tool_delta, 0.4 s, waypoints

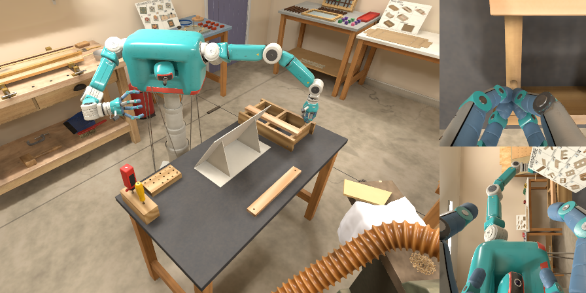R -370 686 1107, 96 -1 29, -20 70 69, 92, tips 0 -53 123, 53 0 123, 0 53 123, -53 0 123. L 509 917 1310, -1 100 0, -100 -1 -1, 0, tips 0 6 124, 8 0 124, 0 -7 124, -8 0 124. Base. Camera 1033, 0 65 76, 100 -1 0

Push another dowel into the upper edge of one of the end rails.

R500500500500500500499t500500500i500500500m500500500r499500500 L500499521t500470475i461500462m500538462r539500461 B500500500
